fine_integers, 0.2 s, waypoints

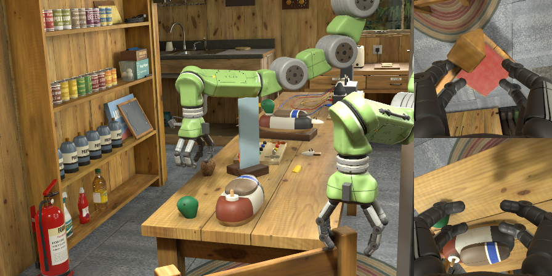R 615 -231 909, 0 0 -100, -82 -58 0, 47, tips 19 -32 130, 18 31 131, -18 31 130, -18 -32 130. L 524 431 910, -1 0 -100, -66 75 0, 66, tips 18 36 147, 18 -46 147, -18 -36 146, -18 36 147. Base. Camera 1130 1283 1375, -34 -91 -23, -93 35 -4
61542,-23063,90911,-27888,14399,-8,4695,1851,-3169,13035,1842,3126,13058,-1842,3150,13025,-1842,-3159,13036,52423,43059,91023,11014,-29336,-3,6604,1839,3601,14672,1842,-4603,14696,-1842,-3600,14635,-1842,3627,14691,0,0,0

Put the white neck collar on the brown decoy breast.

62361,-28028,90890,-29953,9621,-65,4686,1851,-3140,13015,1842,3187,13047,-1842,3159,13016,-1842,-3169,13027,53218,45821,90989,10657,-29554,-125,5493,1839,3557,14674,1842,-3403,14596,-1842,-3633,14639,-1842,3569,14687,15,0,12
